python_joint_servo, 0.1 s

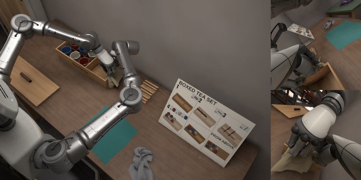R joints 87 30 -71 68 115 -61 -42, 725 35 123, 0 1 -100, -2 100 1, 0, tips 18 47 132, 25 63 134, 7 63 134, -11 59 131. L joints 98 48 -94 96 128 -41 -40, 646 34 124, 0 -2 -100, -1 100 -2, 0, tips 18 -45 132, 24 -62 135, 6 -62 134, -11 -59 132. Torso joints 636. Base. Camera 35 -692 1300, 43 36 -83, 62 -78 -2
right.servo_j([1.511, 0.531, -1.246, 1.190, 2.000, -1.073, -0.741])
right.gripper.move(0.000)
right.move_thumb(0.018, 0.047, 0.132)
right.move_index(0.025, 0.063, 0.134)
right.move_middle(0.007, 0.063, 0.134)
right.move_ring(-0.011, 0.059, 0.131)
left.servo_j([1.702, 0.846, -1.639, 1.672, 2.231, -0.720, -0.692])
left.gripper.move(0.000)
left.move_thumb(0.018, -0.045, 0.132)
left.move_index(0.024, -0.062, 0.135)
left.move_middle(0.006, -0.062, 0.134)
left.move_ring(-0.011, -0.059, 0.132)
torso.move(0.636)
base.move(0.000, 0.000, 0.000)

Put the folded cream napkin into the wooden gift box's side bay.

right.servo_j([1.514, 0.490, -1.254, 1.158, 1.991, -1.056, -0.739])
right.gripper.move(0.001)
right.move_thumb(0.018, 0.054, 0.129)
right.move_index(0.024, 0.057, 0.133)
right.move_middle(0.007, 0.061, 0.133)
left.servo_j([1.675, 0.876, -1.632, 1.679, 2.229, -0.732, -0.720])
left.move_thumb(0.018, -0.053, 0.130)
left.move_index(0.023, -0.056, 0.133)
left.move_middle(0.006, -0.061, 0.134)
